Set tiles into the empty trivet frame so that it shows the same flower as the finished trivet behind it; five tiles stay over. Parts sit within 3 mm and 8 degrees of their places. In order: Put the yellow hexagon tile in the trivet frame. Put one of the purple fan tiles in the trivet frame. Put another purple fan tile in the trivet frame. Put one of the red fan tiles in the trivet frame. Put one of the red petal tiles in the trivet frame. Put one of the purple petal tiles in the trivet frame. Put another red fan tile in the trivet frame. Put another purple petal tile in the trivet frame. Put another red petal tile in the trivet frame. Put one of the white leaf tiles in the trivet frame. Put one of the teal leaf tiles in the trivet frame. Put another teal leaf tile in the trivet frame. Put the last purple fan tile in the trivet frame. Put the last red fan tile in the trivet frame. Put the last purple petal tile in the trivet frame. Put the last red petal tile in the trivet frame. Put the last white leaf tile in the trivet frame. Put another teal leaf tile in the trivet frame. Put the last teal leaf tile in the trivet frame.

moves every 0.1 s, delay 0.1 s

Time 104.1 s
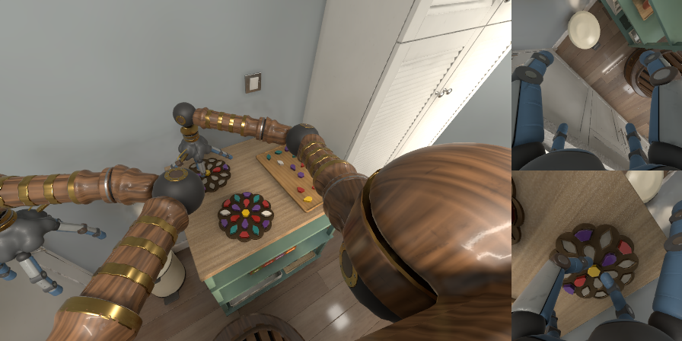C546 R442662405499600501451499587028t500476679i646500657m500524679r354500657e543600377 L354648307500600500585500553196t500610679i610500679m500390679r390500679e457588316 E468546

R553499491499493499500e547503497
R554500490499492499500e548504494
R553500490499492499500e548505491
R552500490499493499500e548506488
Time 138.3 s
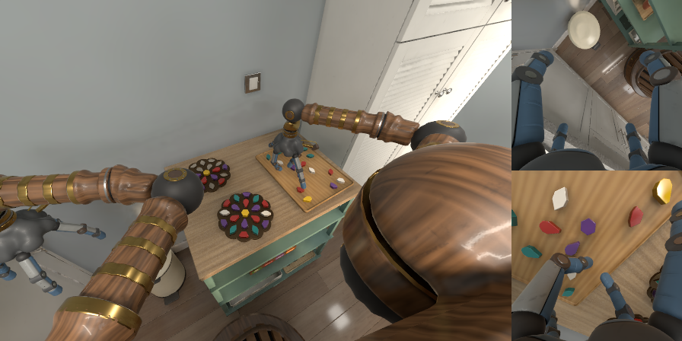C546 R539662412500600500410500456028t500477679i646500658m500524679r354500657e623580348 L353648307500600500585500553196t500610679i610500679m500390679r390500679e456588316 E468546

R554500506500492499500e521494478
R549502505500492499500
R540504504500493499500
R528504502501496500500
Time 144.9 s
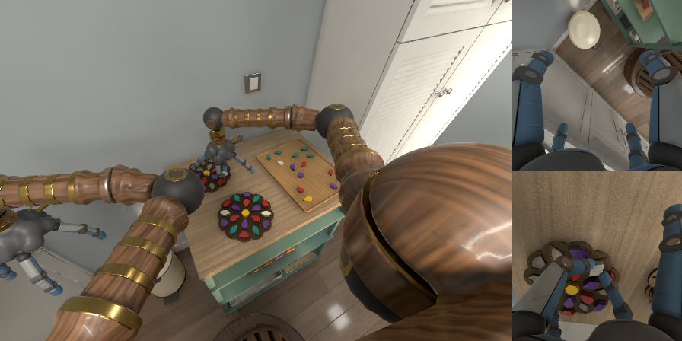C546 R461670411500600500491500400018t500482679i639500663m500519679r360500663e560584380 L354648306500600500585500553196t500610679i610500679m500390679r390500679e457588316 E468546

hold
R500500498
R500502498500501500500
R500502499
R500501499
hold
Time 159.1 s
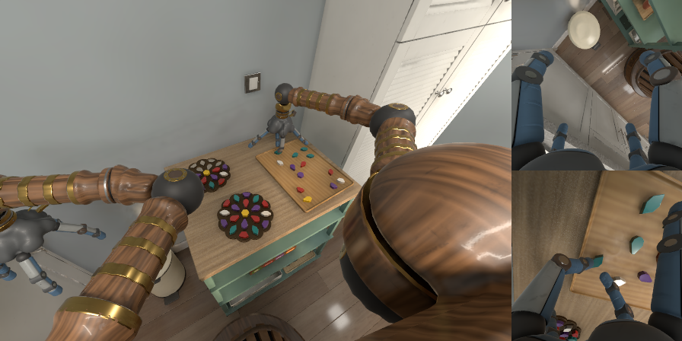C546 R529664449500600500510500401024t500478679i644500660m500522679r354500658e595578369 L353648306500600500585500553196t500610679i610500679m500390679r390500679e456588316 E468546

R500499498500500500500
hold
hold
R498505498
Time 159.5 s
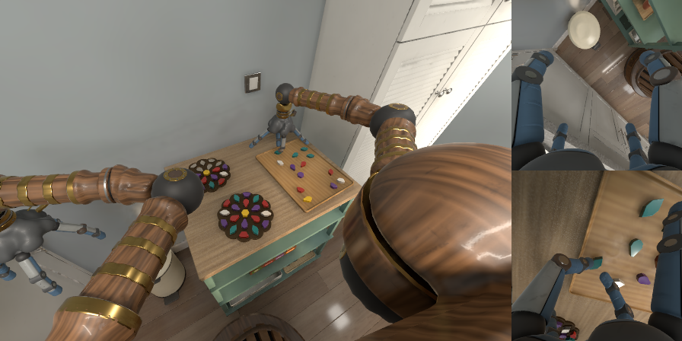C546 R530664449500600500511500401024t500478679i644500660m500522679r354500658e595578369 L353648306500600500585500553196t500610679i610500679m500390679r390500679e456588316 E468546

R497511497500502500500
R498513497
R499511498
R500507499
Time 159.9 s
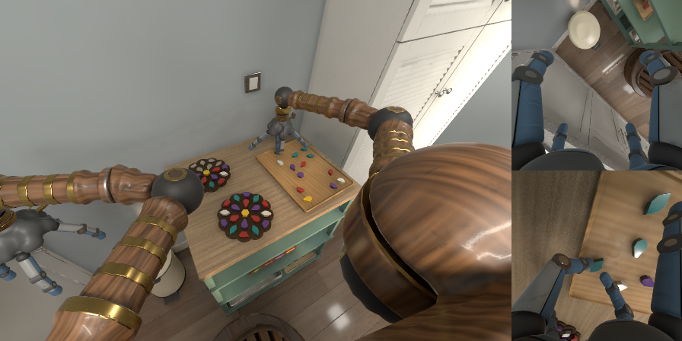C546 R529669449500600499509499400024t500478679i644500660m500522679r354500658e594582369 L353648306500600500585500553196t500610679i610500679m500390679r390500679e456588316 E468546

R500502499
hold
R500499498
hold
hold
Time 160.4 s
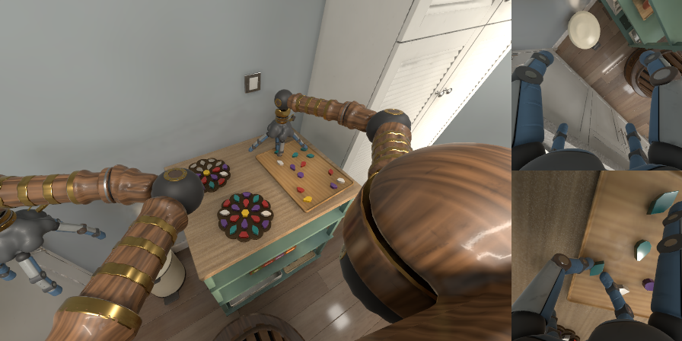C546 R529671449500600500509500400024t500478679i644500660m500522679r354500658e594582369 L353648306500600500585500553196t500610679i610500679m500390679r390500679e456588316 E468546

Rt500502500i502500498m500498500
Rt500504500m500495500
Rt500504500
Rt500504500i503500497m500495500
Rt500501499i503500497m500498498r501500501
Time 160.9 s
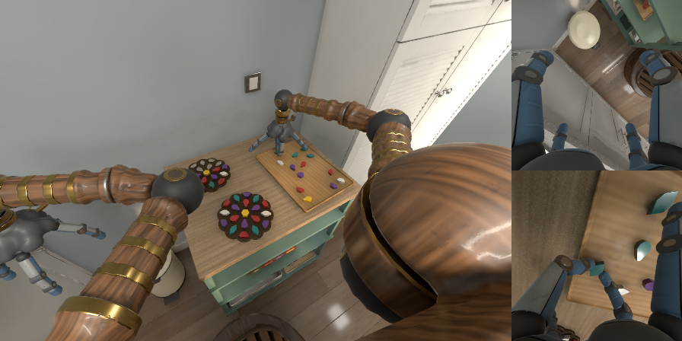C546 R529671449500600500509500400018t500481679i643500661m500519680r354500658e594582369 L353648306500600500585500553196t500610679i610500679m500390679r390500679e456588316 E468546

Ri502500499r503500503
R500498499i501500499r504500504
R500491499m500498499r505500504
R499483498i498500502r502500502
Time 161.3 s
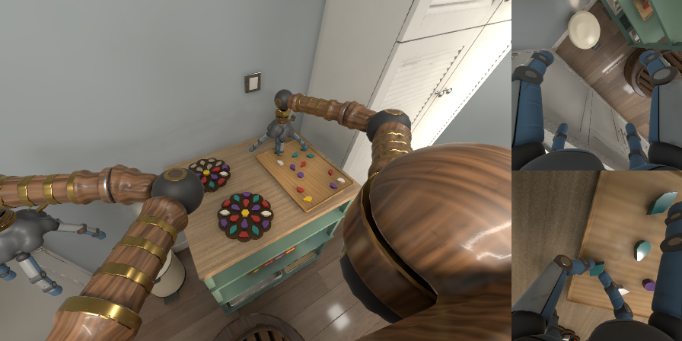C546 R529670449500600500509500400019t500481679i643500660m500519678r358500661e595582369 L353648306500600500585500553196t500610679i610500679m500390679r390500679e456588316 E468546

R494481496501499500500
R488482493500497500500r501500501e494490504
R479487487500495500500i499500500r500500499e491491506
R469492482500492500500
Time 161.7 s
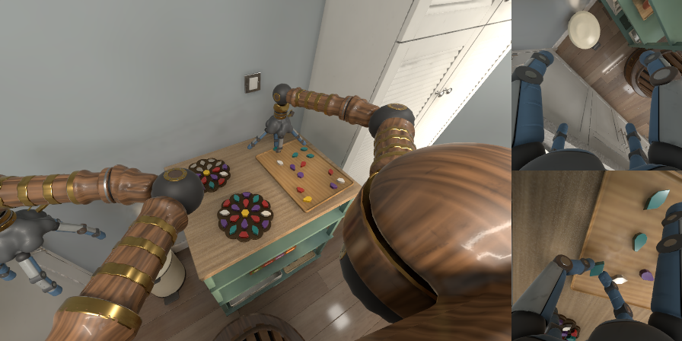C546 R524663446500600500513500401019t500481679i641500662m500519678r360500663e594577369 L353648306500600500585500553196t500610679i610500679m500390679r390500679e456588316 E468546

R460496478500490500500i501500499m500499500r500500499
R455497475500489500500r501500501
R452499473500488500500e475501511
R453499473500488500500m500498499e474498511
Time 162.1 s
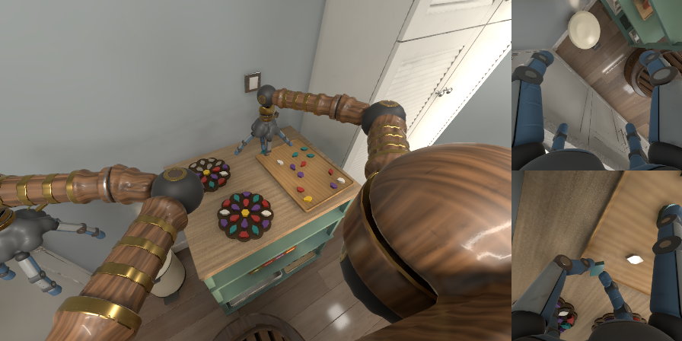C546 R505662436500600500529500404019t500481678i638500664m500520679r360500662e587577373 L353648306500600500585500553196t500610679i610500679m500390679r390500679e456588316 E468546

R453498473500488500500e472500511
R453499473499488500500e471503510
R453498474499488500500e468504510
R453499474500489500500e467505509
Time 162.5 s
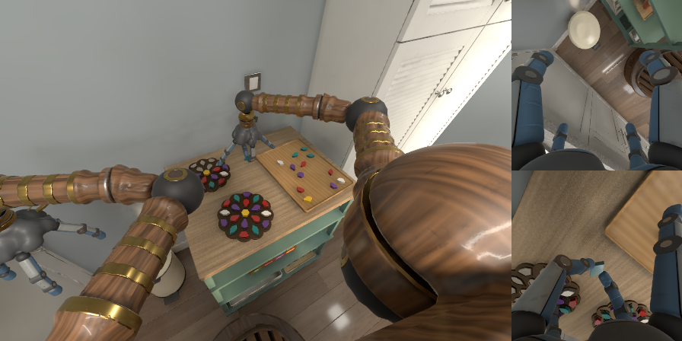C546 R485662425501600500546500411019t500481678i639500664m500519679r361500663e576577377 L353648306500600500585500553196t500610679i610500679m500390679r390500679e456588316 E468546

R453499473500489501500e468502508
R453499473500488501500
R453498474500488501500
R453498474500488501500e461503506
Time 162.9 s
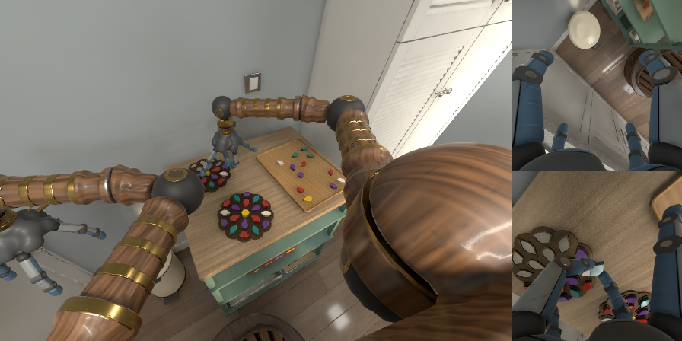C546 R464662414500600500561500421019t500481678i639500664m500519679r361500663e562578380 L354648306500600500585500553196t500610679i610500679m500390679r390500679e457588316 E468546

R453499474500489500500e458500505
R453499473500489500500e458502503
R453503473500488501500e458506501
R454506474500488501500e458509499
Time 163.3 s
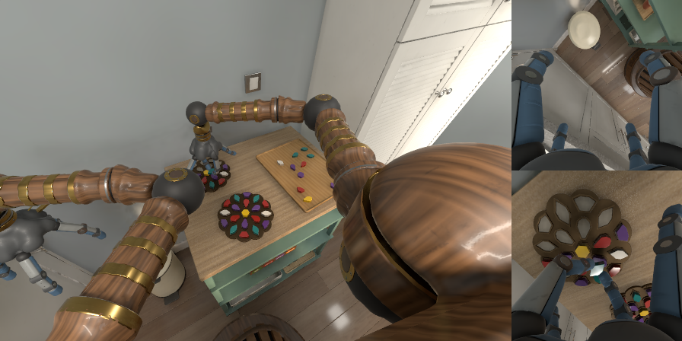C546 R444663404500600500574500433019t500481678i639500664m500519679r361500663e545578382 L354648307500600500585500553196t500610679i610500679m500390679r390500679e457588316 E468546

R461508478501490500500e460507498
R469506482501493500500
R482503488500496501500
R492501494500498501500
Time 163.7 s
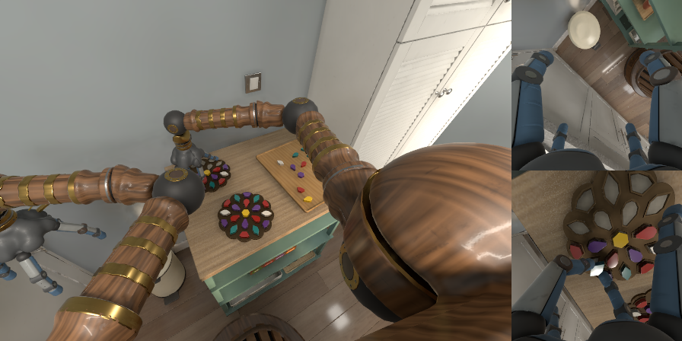C546 R430666396500600500582500442019t500481678i639500664m500519679r361500663e533580381 L354648307500600500585500553196t500610679i610500679m500390679r390500679e457588316 E468546

hold
hold
R500499498
hold
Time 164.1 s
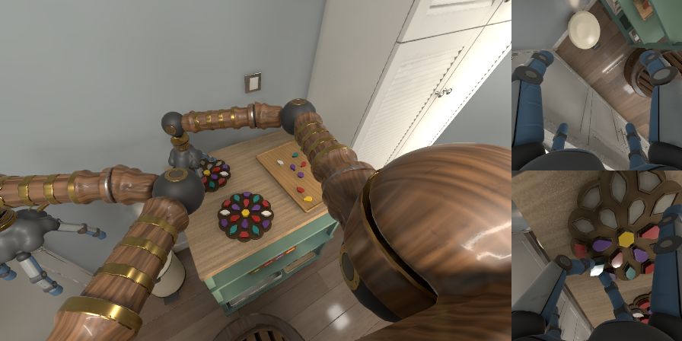C546 R429666396500600500582500443019t500481678i639500664m500519679r361500663e532581381 L354648307500600500585500553196t500610679i610500679m500390679r390500679e457588316 E468546

hold
R499502499
R499506498
R499507498
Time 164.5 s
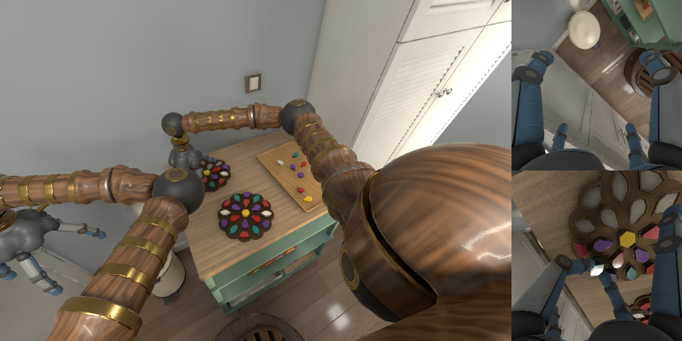C546 R429668396500600500582500443019t500481678i639500664m500519679r361500663e532582381 L354648307500600500585500553196t500610679i610500679m500390679r390500679e457588316 E468546

R499506499
hold
R500501498
hold
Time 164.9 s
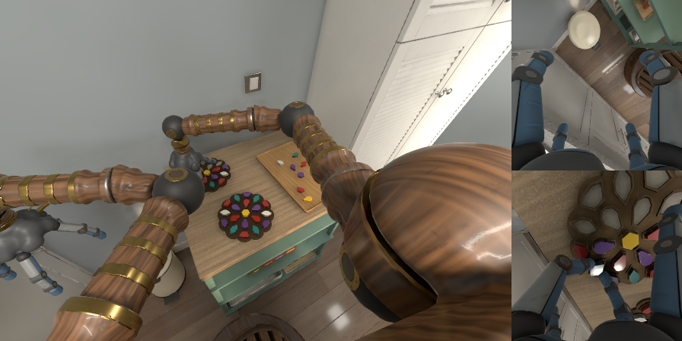C546 R429669396500600500582500443019t500481678i639500664m500519679r361500663e531583380 L354648307500600500585500553196t500610679i610500679m500390679r390500679e457588316 E468546

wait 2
R500500498
hold
R500501498
R500502499
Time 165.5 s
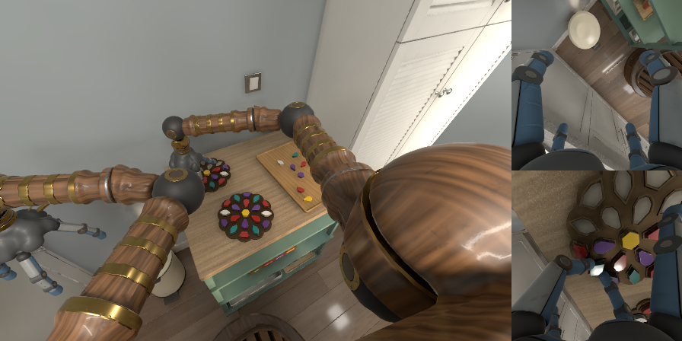C546 R429670396500600500582500443019t500481678i639500664m500519679r361500663e531583380 L354648307500600500585500553196t500610679i610500679m500390679r390500679e457588316 E468546

R500502499
hold
hold
hold
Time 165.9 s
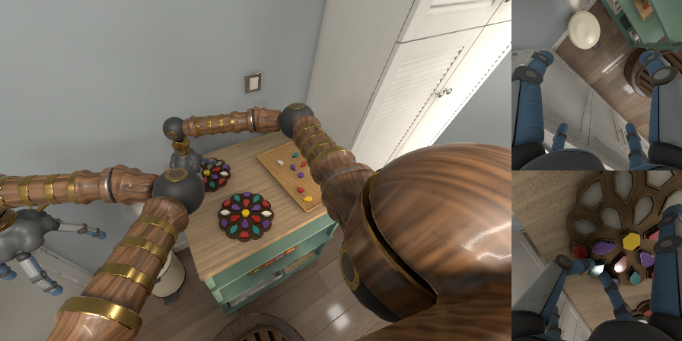C546 R429671396500600500582500443019t500481678i639500664m500519679r361500663e531584380 L354648307500600500585500553196t500610679i610500679m500390679r390500679e457588316 E468546

Ri502500499m500499500
Rt500501500i501500500m499500500
Rt500499500m500501500
Rt500498500m500502500
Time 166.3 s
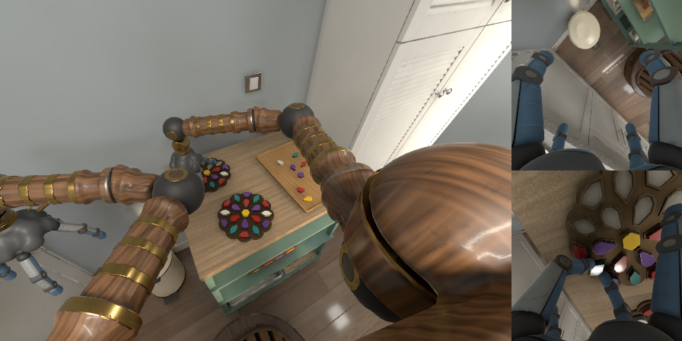C546 R429671396500600500582500443019t500481679i640500663m499520679r361500663e531584380 L354648307500600500585500553196t500610679i610500679m500390679r390500679e457588316 E468546

hold
hold
Ri501500499
R500499498
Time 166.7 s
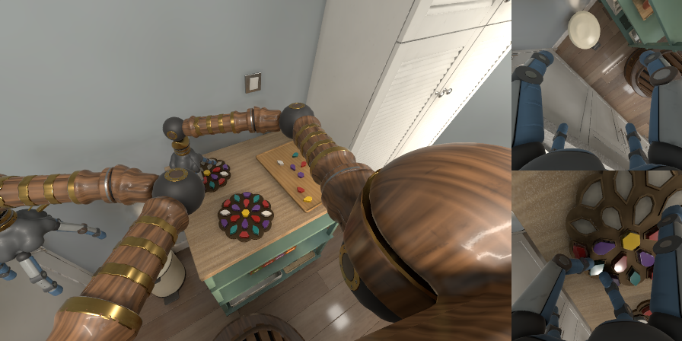C546 R429671396500600500582500443022t500479678i637500665m499521679r361500663e531584380 L354648307500600500585500553196t500610679i610500679m500390679r390500679e457588316 E468546

R500495498
R500487498
R501482499i505500496r498500498e498491501
R503482499500503500500i506500495r496500497e501491501
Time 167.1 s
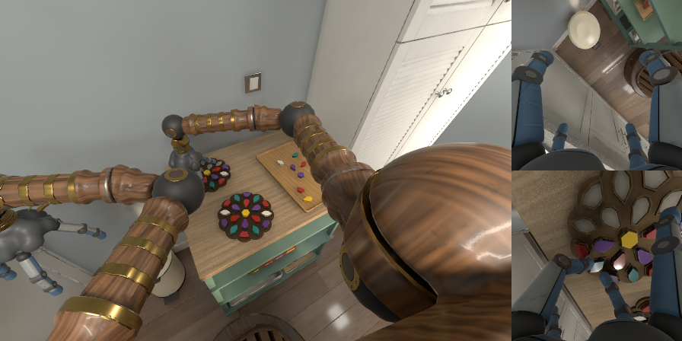C546 R429667396500600500582500443023t500479678i636500666m499521679r360500663e532581381 L354648307500600500585500553196t500610679i610500679m500390679r390500679e457588316 E468546

R507485499500507500500t500499500r495500496e505494501
R512490498500510500500i505500496r496500497e509497501
R516495498500514500500i505500496r498500498e513500501
R519498498500517500500i505500496e516502501
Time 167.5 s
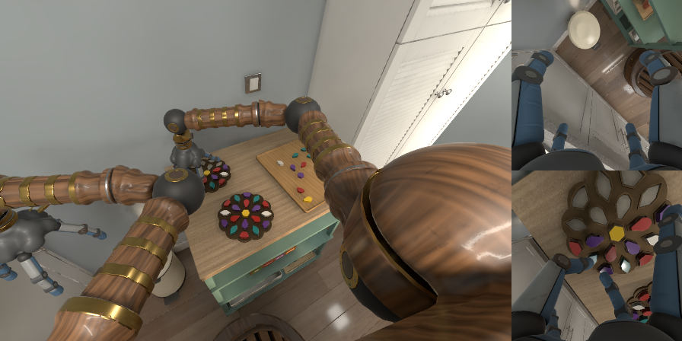C546 R434663395499600501572501431024t500478678i641500662m499522679r354500658e537579381 L354649307500600500585500553196t500610679i610500679m500390679r390500679e457588316 E468546

R521499499500519499500i505500495e515501501
R521498499500519499500r496500496
R521498498499519500500i504500496r495500496
R521499498499519500500
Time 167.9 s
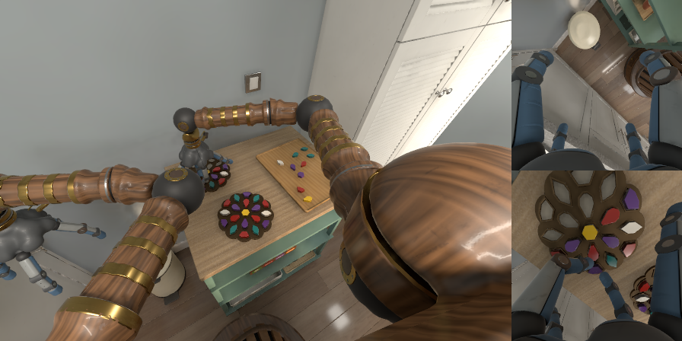C546 R443662395500600500549500413024t500478678i641500662m499522679r357500660e546579382 L354648307500600500585500553196t500610679i610500679m500390679r390500679e457588316 E468546

R522500499500519499500i505500496
R522500498500519499500i505500496r499500499
R521499498500519500500e519502498
R520499498500519500500i501500499e517500498
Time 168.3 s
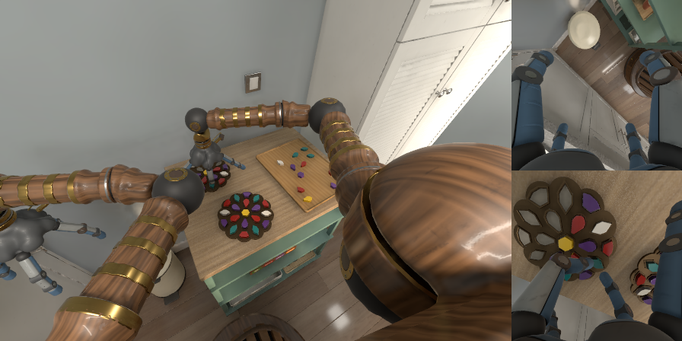C546 R453662395500600500521500402024t500478678i645500658m499522679r354500657e556580381 L354648307500600500585500553196t500610679i610500679m500390679r390500679e457588316 E468546

R521499498500519500500i501500499e516500498
R521499498500519500500
R521499499500519499500
R521499499499518499500
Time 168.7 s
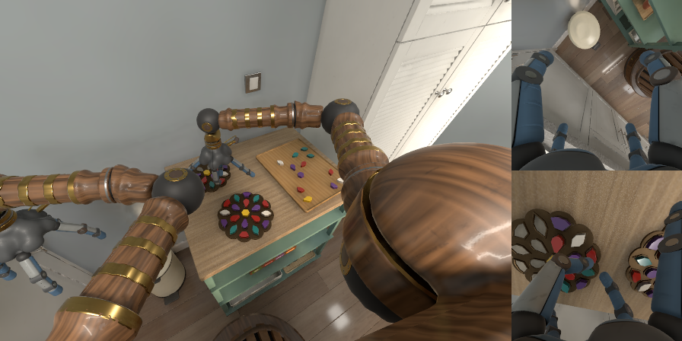C546 R462662395500600501492501400024t500478678i645500659m499522679r354500657e565580379 L354648307500600500585500553196t500610679i610500679m500390679r390500679e457588316 E468546

R521499499499518500500
R521499498500519500500
R521499498500519499500e518502495
R521499498500519499500e518500495
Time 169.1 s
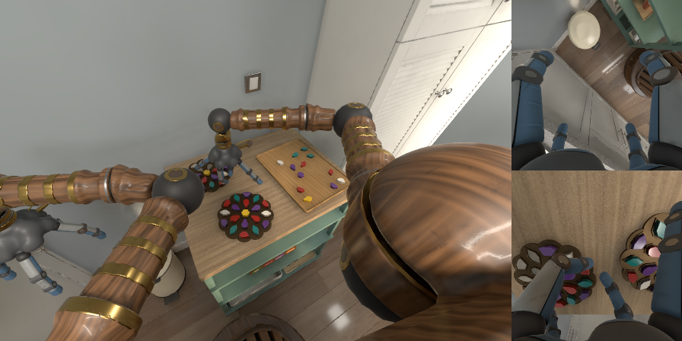C546 R471662395500600500464500407024t500478678i645500659m499522679r354500657e574582377 L354648307500600500585500553196t500610679i610500679m500390679r390500679e456588316 E468546

R521499498500519500500e516501495
R521499498500519500500
R521499498500519499500
R521499498500519499500
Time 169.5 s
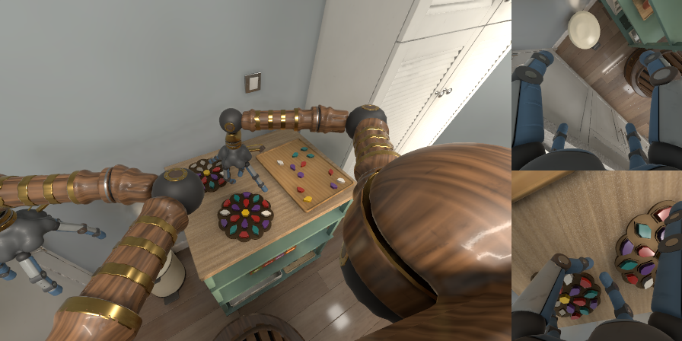C546 R481662395500600500438500422024t500478678i645500659m499522679r354500657e583583374 L353648307500600500585500553196t500610679i610500679m500390679r390500679e456588316 E468546

R521499499500518500500
R521499499500518500500
R521499498499519500500e517502492
R521499498500519500500
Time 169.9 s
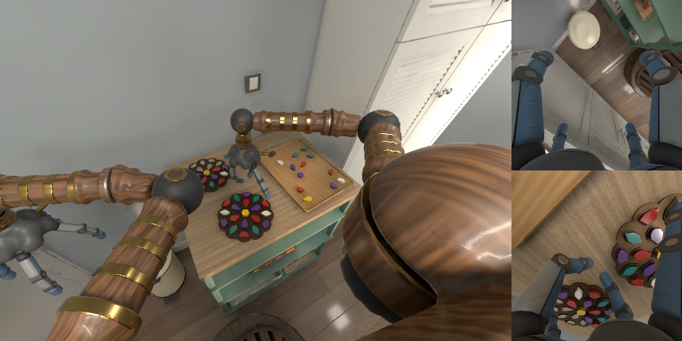C546 R490662394500600500418500443024t500478678i645500659m499522679r354500657e591584370 L353648307500600500585500553196t500610679i610500679m500390679r390500679e456588316 E468546

R521499499500519499500
R521499498500519499500
R521499498500519500500
R521499498500519500500
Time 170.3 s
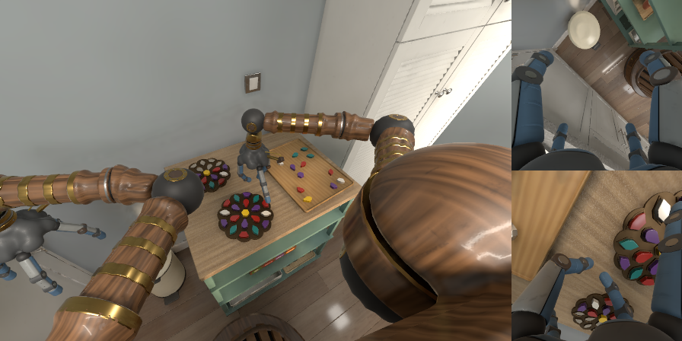C546 R500662394500600500405500469024t500478678i645500659m499522679r354500657e600586365 L353648307500600500585500553196t500610679i610500679m500390679r390500679e456588316 E468546

R521499498500519500500e515502490
R521499499500518500500
R521499499500518500500
R521499498499519500500
